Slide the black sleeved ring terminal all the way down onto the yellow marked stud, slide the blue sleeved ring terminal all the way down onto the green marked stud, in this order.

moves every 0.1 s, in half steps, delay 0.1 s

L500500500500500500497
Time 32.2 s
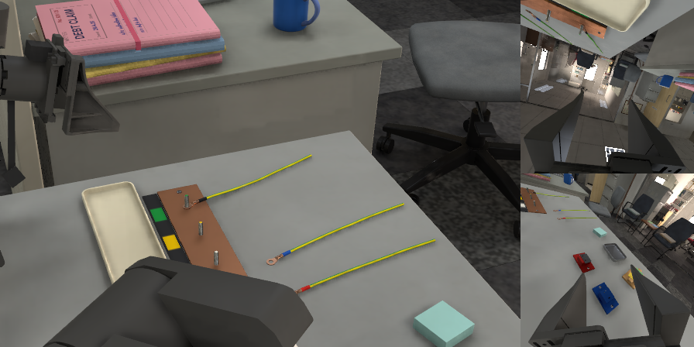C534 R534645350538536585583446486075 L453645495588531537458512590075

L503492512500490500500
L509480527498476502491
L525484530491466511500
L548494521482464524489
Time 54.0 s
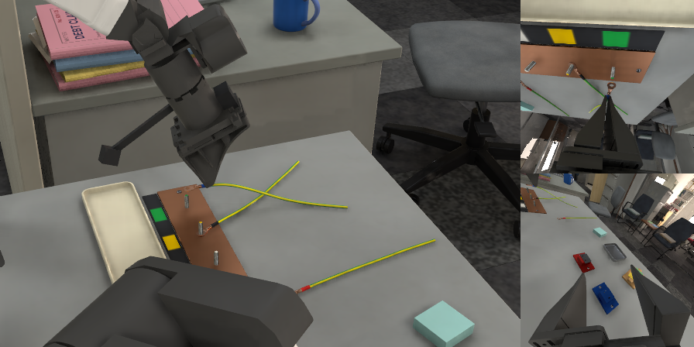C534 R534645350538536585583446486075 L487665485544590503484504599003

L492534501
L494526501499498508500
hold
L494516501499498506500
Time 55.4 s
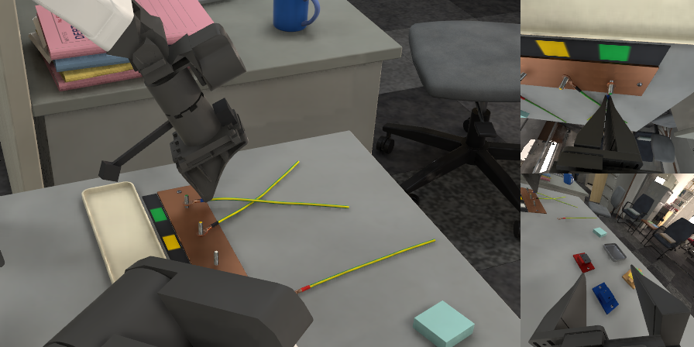C534 R534645350538536585583446486075 L486671484545589505484503599003

L506498503507498489500
hold
hold
L509492505507498491500
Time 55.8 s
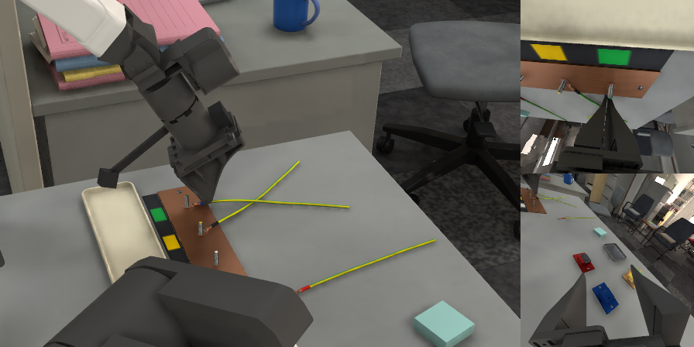C534 R534645350538536585583446486075 L486672484547588506484503599003

L513488505507498487500
L513490505508498483500
L513490505508496483500
L510494503508496483500
L508496503
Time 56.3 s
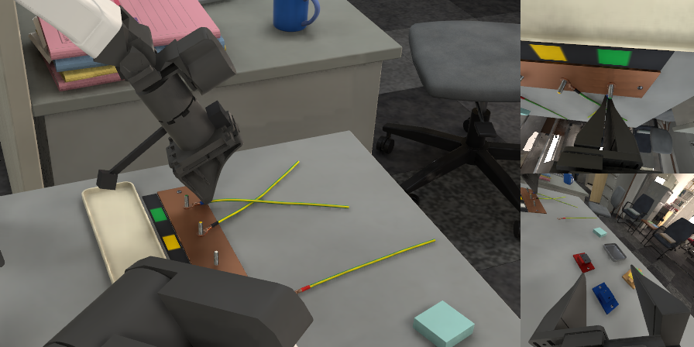C534 R534645350538536585583446486075 L486672484550586507484502599003

L506496501
L506498501505498491500
hold
hold
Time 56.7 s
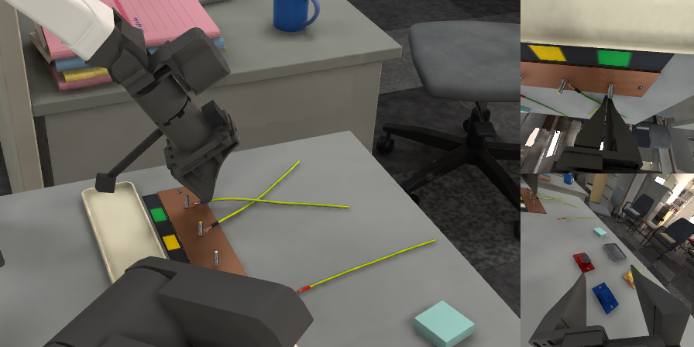C534 R534645350538536585583446486075 L486672484552585508483501599003

L506498501503498494515
hold
hold
hold
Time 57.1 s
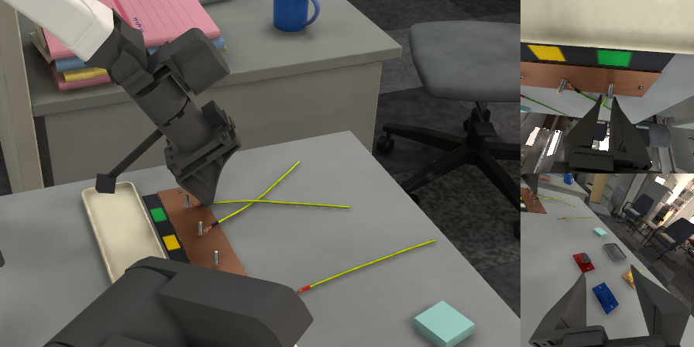C534 R534645350538536585583446486075 L487672484553585508483501599018

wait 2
L498482500502498500500
L494466499502498502503
L486450497500498504500
L478430496501498506511
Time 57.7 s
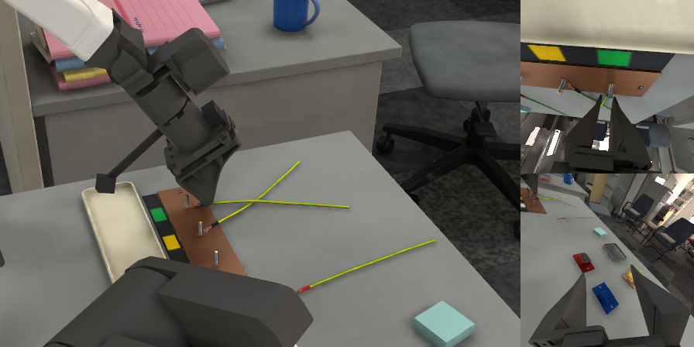C534 R534645350538536585583446486075 L486671484552585508483501599021

L472408497501498506500
L461394494501498506511
L451390493501498506500
L447392491500498504505
